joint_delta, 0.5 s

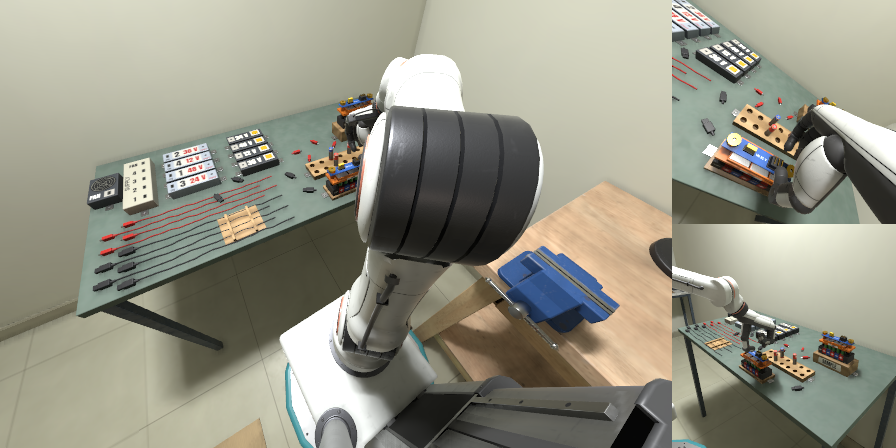R joints 43 -5 113 14 51 -63, 492 -284 124, -1 -2 -100, 99 -15 -1, 18, tips 24 39 155, 24 94 157, 9 62 105, -14 57 91, -30 54 82. Torso joints 351. Base. Camera 3 116 589, 50 -32 -80, -54 -84 0

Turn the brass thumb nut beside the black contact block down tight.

R468497503537614279500t500500500i500500500m500500501r500500502l500501502
